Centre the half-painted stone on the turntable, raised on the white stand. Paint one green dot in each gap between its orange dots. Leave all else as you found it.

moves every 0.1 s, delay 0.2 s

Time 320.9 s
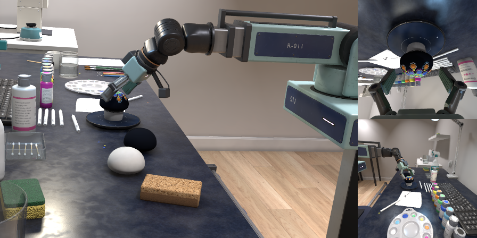C516 R464582573444578528454499411096e520538563

R457495483500547498460
R455508484502546500460
R460519485504540502462
R469530489504528502500
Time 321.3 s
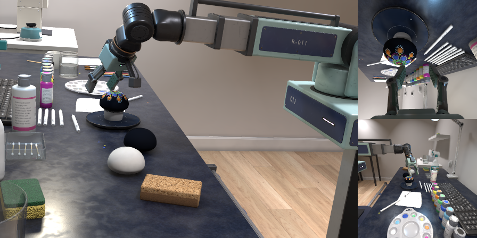C516 R451579568466580550418500443051e494534547

R477535491503519502500
R484531494502511501500
R490523496501506501500
R495513498501503501500
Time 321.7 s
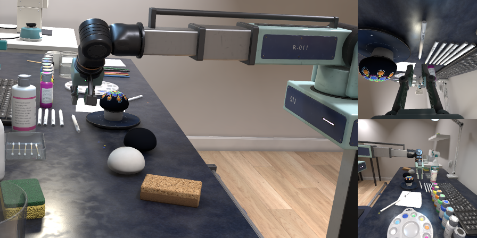C516 R442589564480577560405500468020e477545538

hold
hold
hold
hold
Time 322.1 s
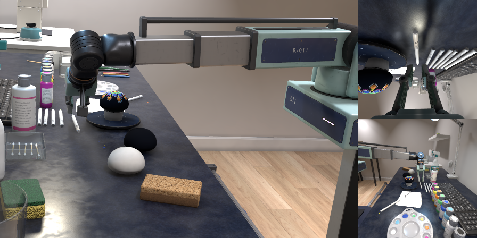C516 R441593563481576562404500470020e476548537

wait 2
R500505500
R500510500
R500516500
R500518500
R500515500
R500510500
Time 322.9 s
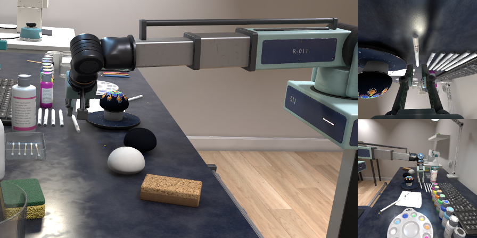C516 R441596563481576562404500470020e476552537

R500506500
hold
hold
R500500500500500499480
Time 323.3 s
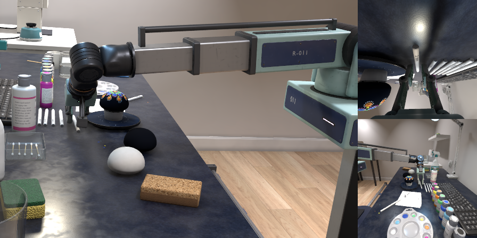C516 R441600563481576562404500470020e475554537

hold
hold
hold
hold
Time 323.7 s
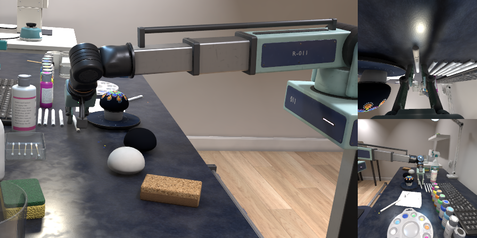C516 R441600563481577562404500470008e475554537

hold
R500494500
R500488501499500501500
R499479505497502504500
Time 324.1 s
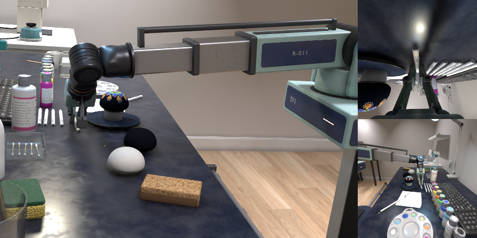C516 R441600563481577562404501470008e475554537

R499474512494505507500
R498474523489510513500
R497478534484514519500
R496482543479518524500
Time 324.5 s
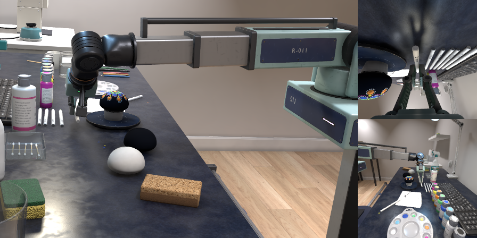C516 R441592567479579558403492476008e476546542

R496485549476520525500
R497485553474521525500
R497485555473522524500
R498485557471522522500
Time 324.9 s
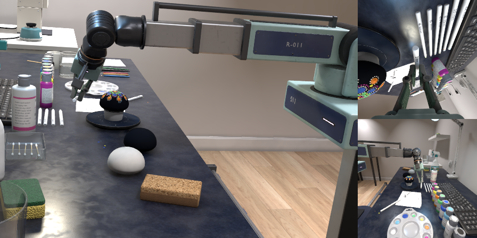C516 R439586583468585541407463504008e482538563

R499485558470522521500
R500485560470522519500
R501485561469523517500
R502486563468522516500
